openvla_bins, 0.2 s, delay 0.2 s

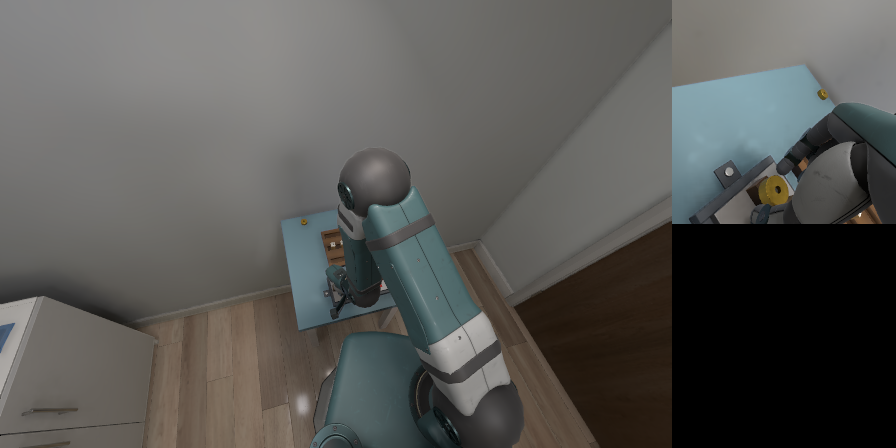R 1 203 879, 2 54 84, -53 -71 47, 21, tips 16 22 125, 15 72 125, 7 44 75. Base. Head 14 56. Camera 900, 0 -56 -83

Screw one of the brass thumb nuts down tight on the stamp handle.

128 128 128 128 128 128 57 128 128 128 128 128 128 128 128 128 128 128 128 128 128
